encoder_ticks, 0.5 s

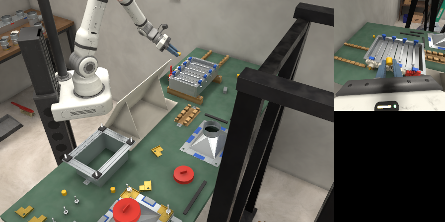R joints -29 20 129 83 -44 -42, 564 104 184, 72 -39 -58, -43 -90 7, 17. Torso joints 532. Base. Camera 193 -1392 1051, 15 75 -64, 98 -21 -1
1718,2279,3521,2987,1547,1567,17,532,0,0,2048

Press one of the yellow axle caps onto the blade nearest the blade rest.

1556,2469,3346,3197,1369,1639,0,532,0,0,2048
